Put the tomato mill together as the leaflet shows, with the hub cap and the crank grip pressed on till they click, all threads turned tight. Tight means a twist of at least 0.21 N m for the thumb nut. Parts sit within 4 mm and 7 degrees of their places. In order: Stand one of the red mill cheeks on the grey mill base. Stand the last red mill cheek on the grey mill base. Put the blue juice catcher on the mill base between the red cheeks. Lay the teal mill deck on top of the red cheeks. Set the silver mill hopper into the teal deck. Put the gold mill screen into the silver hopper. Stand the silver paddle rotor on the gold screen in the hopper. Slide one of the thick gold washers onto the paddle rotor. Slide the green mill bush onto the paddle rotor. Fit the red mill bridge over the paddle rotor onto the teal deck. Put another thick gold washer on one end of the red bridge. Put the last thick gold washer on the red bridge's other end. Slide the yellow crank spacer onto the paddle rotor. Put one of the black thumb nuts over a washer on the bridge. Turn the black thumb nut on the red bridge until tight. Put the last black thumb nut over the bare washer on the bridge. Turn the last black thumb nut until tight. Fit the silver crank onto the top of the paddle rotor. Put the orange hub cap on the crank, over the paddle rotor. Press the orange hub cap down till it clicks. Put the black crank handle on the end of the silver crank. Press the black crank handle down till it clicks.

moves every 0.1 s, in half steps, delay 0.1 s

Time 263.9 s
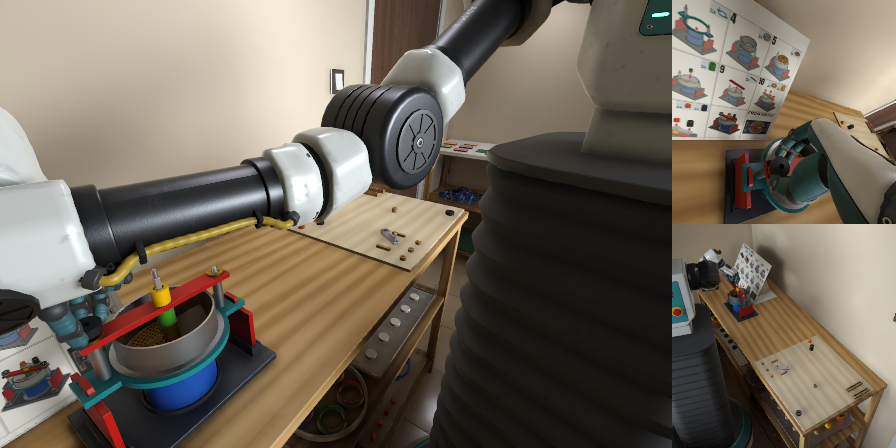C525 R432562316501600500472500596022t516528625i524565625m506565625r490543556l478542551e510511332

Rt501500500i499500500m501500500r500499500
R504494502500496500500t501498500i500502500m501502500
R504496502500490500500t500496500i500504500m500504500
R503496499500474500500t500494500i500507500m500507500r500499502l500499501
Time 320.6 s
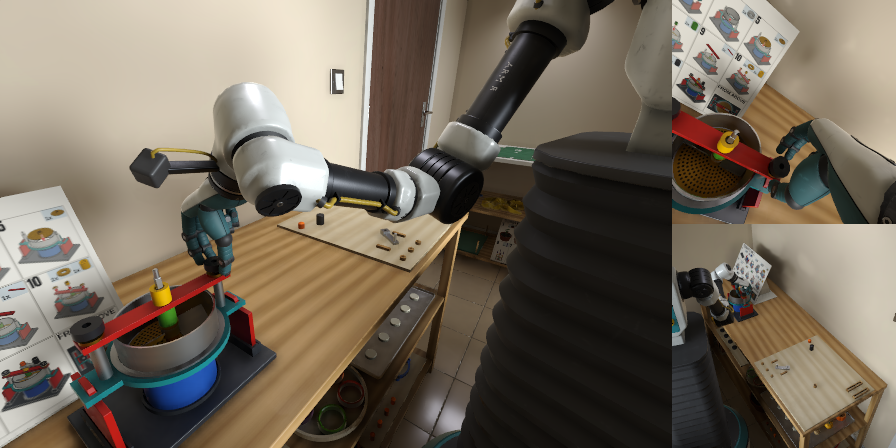C525 R455562350501600500410501543036t515521624i524572626m506572625r490541561l479539556e543539375

R502496501500400500500r500500502l500500502
R503496499500400500500r500500502
R502496496500400500500r500500502l500500502
R502496496498400499500r500500502
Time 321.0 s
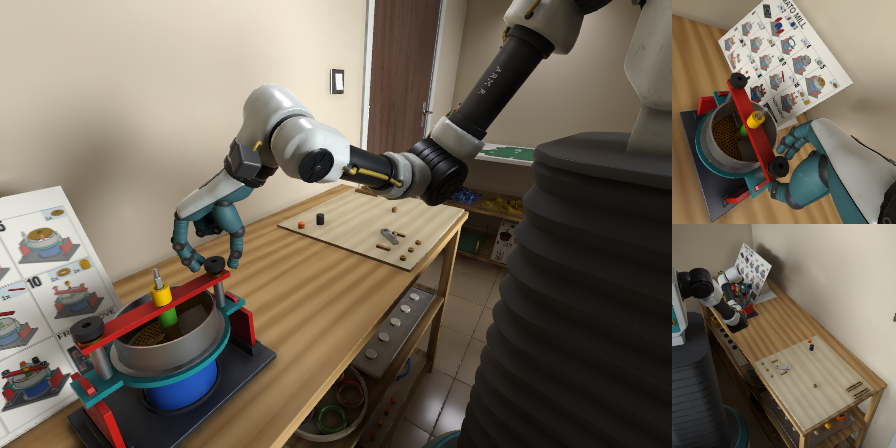C525 R455561350500600502404501473036t515521624i524572626m506572625r490541563l478539558e543536397

R503498499498400499500r500500502l500500502
R503496499498400499500r500500502
R501496498498406499500l501500501
R501496498498408499500
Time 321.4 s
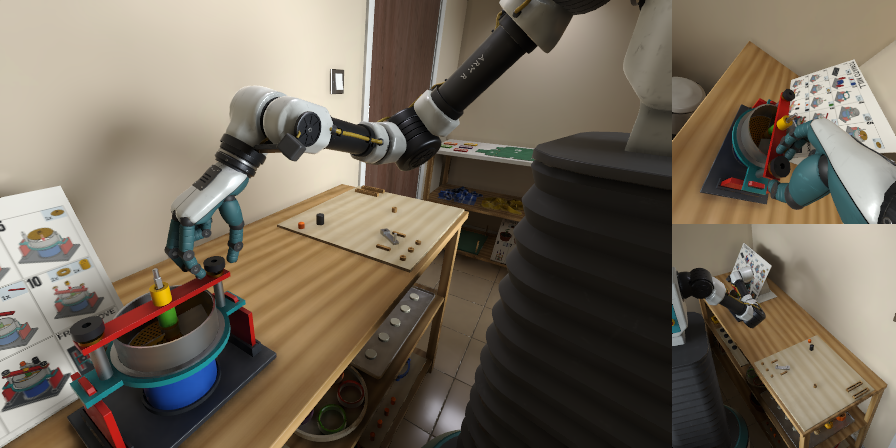C525 R456562350500600502437501422036t515521624i524572626m506572625r490541565l478539559e535524414

R501496498498410499500
R501496498499408497500
R500496500499404497500
R501496498498404499500t500505500i500494500m500495500
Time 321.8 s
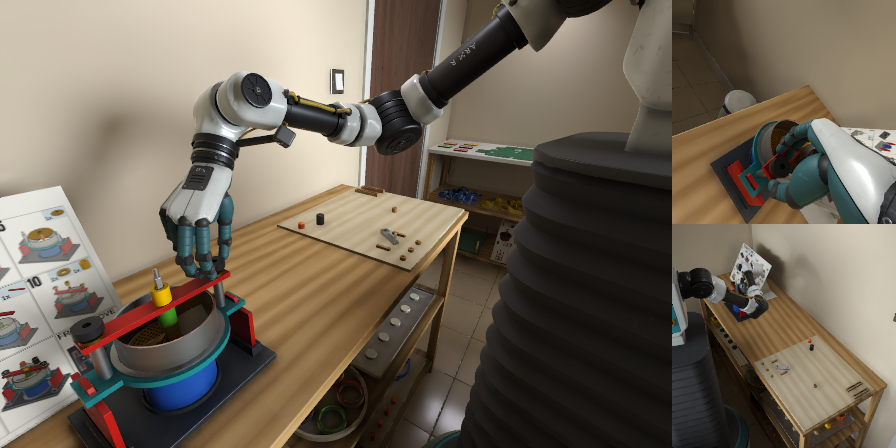C525 R455562350500600501499501400036t515521624i524572626m506572625r490541566l479539559e525519408

R502496496500410500500
R503496497500424500500t500505500i500494500m500495500
R505494498500448500500t500504500i500494500m500495500
R504494500500470500500t500499500i500494500m500495500
